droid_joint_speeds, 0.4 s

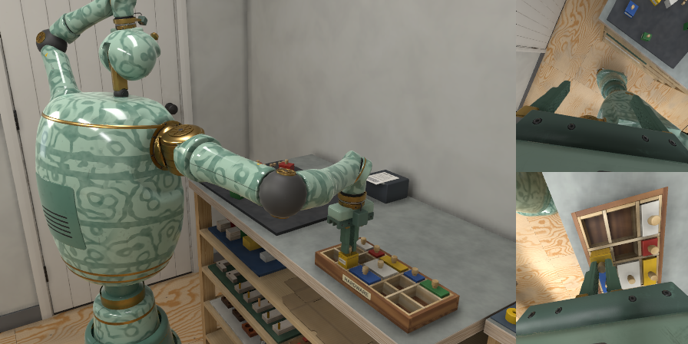R joints 110 102 -110 108 116 -101 -32, 315 -552 91, -1 -1 -100, 94 -35 0, 13. L joints 168 51 -105 109 -94 143 -173, 287 239 485, 10 0 -100, 0 -100 0, 110. Torso joints 333. Base. Camera -637 -1042 680, 72 60 -34, 63 -77 -1

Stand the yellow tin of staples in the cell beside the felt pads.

[-0.03, -0.02, -0.06, -0.02, -0.07, 0.12, -0.05, 1.00, 0.00, 0.00, 0.00, 0.00, 0.00, 0.00, 0.00, 0.00, 0.000, 0.000, 0.000, 0.000]
